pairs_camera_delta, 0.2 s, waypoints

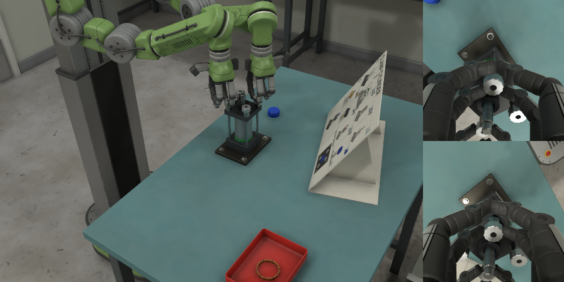R 32 -119 1383, 6 79 61, -30 -57 77, 0, tips 19 -7 144, 18 2 142, -18 17 146, -18 -18 146. L 150 -136 1397, 4 79 61, 30 57 -76, 0, tips 18 6 141, 18 -3 139, -18 -15 144, -18 15 144. Base. Camera 935, -5 -79 -61

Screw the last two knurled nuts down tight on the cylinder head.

R: position x=+0 y=-3 z=+1 rotation rx=+0.6 ry=+8.7 rz=+6.7 thumb thumb_x=+0 thumb_y=+24 thumb_z=-16 index index_x=+0 index_y=-31 index_z=-24 middle middle_x=+0 middle_y=-43 middle_z=-29 ring ring_x=+0 ring_y=+44 ring_z=-28 | L: position x=+5 y=-1 z=-3 rotation rx=+0.3 ry=+9.0 rz=+6.4 thumb thumb_x=+0 thumb_y=-21 thumb_z=-14 index index_x=+0 index_y=+28 index_z=-21 middle middle_x=+0 middle_y=+44 middle_z=-31 ring ring_x=+0 ring_y=-44 ring_z=-31 | base forward=+0 left=+0 turn_left=+0.0
